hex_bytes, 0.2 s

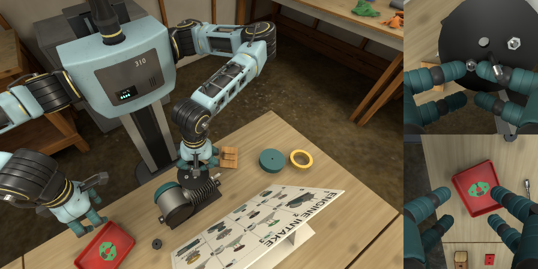R -310 506 150, 0 100 0, 54 0 -84, 41, tips 18 -29 131, 19 29 131, -19 28 131, -19 -29 131. L -46 546 298, 0 100 0, -100 0 -3, 7, tips 19 12 109, 19 -12 109, -19 -12 109, -19 11 109. Base. Camera 723, -5 79 61, 100 7 0

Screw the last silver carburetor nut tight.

800800800800800800A028008008008008008008008008008008008008058007F7800800800EEA800800800800800800800800800800800800800800800
